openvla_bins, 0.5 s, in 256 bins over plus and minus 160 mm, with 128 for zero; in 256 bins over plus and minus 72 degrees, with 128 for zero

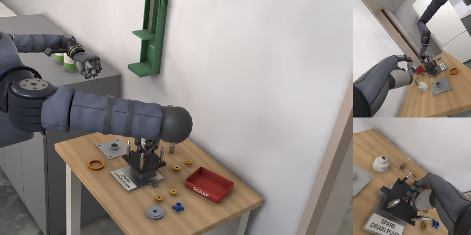R -110 116 1499, -8 85 53, 79 -26 55, 4, tips 15 38 125, 24 56 126, 7 57 126, -10 40 62, -21 39 56. L -321 -134 1673, 34 94 1, -59 21 78, 0, tips 32 -78 95, 29 -109 121, 6 -40 64, -10 -38 59, -22 -37 55. Camera 958, 12 -86 -50

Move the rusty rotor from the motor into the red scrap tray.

131 107 116 128 128 128 0 128 128 128 128 128 128 128 128 128 128 129 127 128 129 127 128 128 128 128 128 128 0 128 128 128 128 128 128 128 128 128 128 128 128 128 128 128
